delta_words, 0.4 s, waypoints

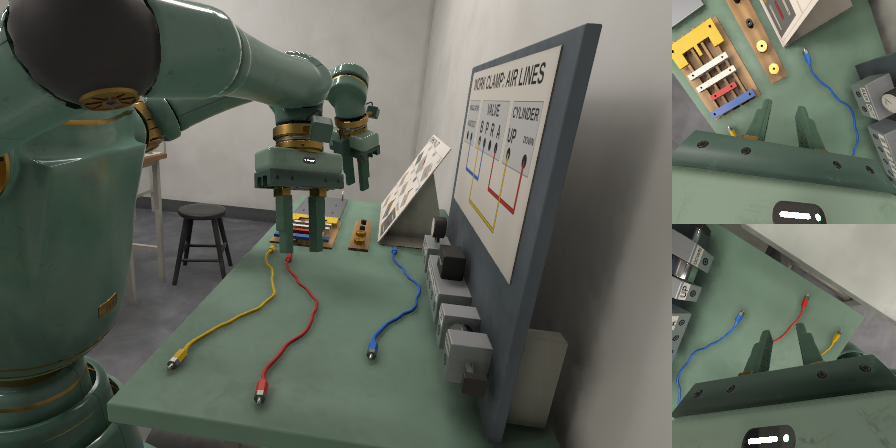R -32 190 510, 9 94 -32, -82 -11 -56, 34. L 61 182 907, 18 95 26, 66 8 -75, 34. Base. Camera 368, 2 30 95, 100 -7 0

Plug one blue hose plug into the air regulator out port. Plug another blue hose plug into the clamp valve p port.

R right 94 down 93 away 26 tipnear 7 cw 26 tipright 7 L right 94 down 102 away 53 tipaway 5 ccw 20 tipright 9 B500500500
